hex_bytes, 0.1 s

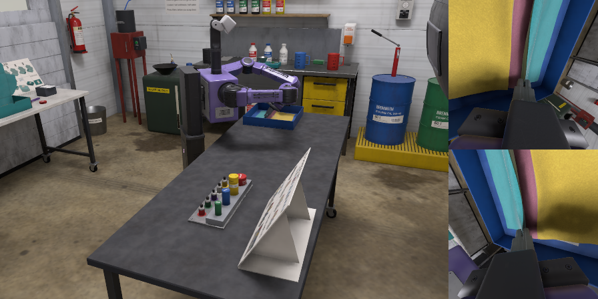R 260 754 2270, -53 82 22, 76 57 -31, 3. L 335 754 2456, -53 82 22, -76 -57 31, 3. Base. Camera 817, -1 40 92, 100 2 0

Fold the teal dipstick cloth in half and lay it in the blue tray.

8008158038238037FFF1B7FE7ED8027E780280FF26800800800
